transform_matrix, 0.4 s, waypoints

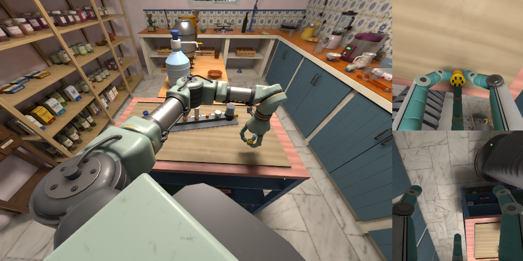R 396 -382 268, 0 0 -100, 0 100 0, 142, tips 0 -82 147, 71 41 147, -71 41 147. L 553 92 87, 0 0 -100, 97 -23 0, 25, tips 0 21 146, 18 -10 146, -17 -10 146. Base. Head 39 46. Camera 89 48 573, 54 43 -73, 62 -78 0
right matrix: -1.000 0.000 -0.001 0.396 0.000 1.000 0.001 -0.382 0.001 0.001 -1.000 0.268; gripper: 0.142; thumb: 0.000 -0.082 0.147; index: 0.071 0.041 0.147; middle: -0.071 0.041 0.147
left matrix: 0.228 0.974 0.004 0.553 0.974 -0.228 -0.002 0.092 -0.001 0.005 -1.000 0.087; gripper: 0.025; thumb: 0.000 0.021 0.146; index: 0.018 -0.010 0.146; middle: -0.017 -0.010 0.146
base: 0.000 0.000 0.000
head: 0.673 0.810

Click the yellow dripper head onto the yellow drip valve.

right matrix: -1.000 0.000 -0.001 0.396 0.000 1.000 0.001 -0.382 0.001 0.001 -1.000 0.267
left matrix: 0.207 0.978 -0.002 0.520 0.978 -0.207 0.007 0.200 0.006 -0.003 -1.000 0.111; gripper: 0.010; thumb: 0.000 0.011 0.142; index: 0.006 -0.003 0.140; middle: -0.004 -0.002 0.140
